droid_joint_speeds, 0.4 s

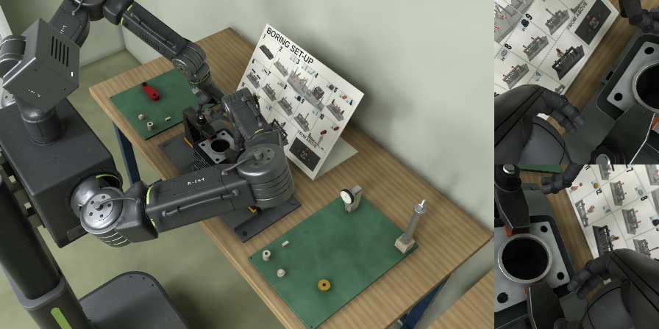R joints 110 34 -114 108 89 -59 43, 484 -75 162, -27 -16 -95, 81 49 -31, 32, tips 14 19 104, 20 63 106, 5 64 106, -8 34 56, -18 33 50. L joints 119 30 -127 107 92 -53 58, 494 92 159, -30 9 -95, -91 27 31, 39, tips 9 -12 104, 20 -64 105, 5 -63 105, -8 -33 55, -18 -33 50. Torso joints 706. Base. Camera -61 -804 1162, 40 51 -76, 79 -61 0

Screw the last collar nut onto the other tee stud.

[0.01, 0.09, -0.02, 0.02, 0.00, 0.00, -0.07, 0.56, -0.002, -0.013, 0.003, 0.000, 0.000, 0.000, 0.000, 0.000, 0.000, 0.000, 0.000, 0.000, 0.000, 0.000, 0.000, -0.02, 0.03, 0.01, -0.04, 0.01, 0.00, -0.07, 0.63, 0.005, -0.007, 0.002, 0.000, 0.000, 0.000, 0.000, 0.000, 0.000, 0.000, 0.000, 0.000, 0.000, 0.000, 0.000, 0.001, 0.000, 0.000, 0.000]
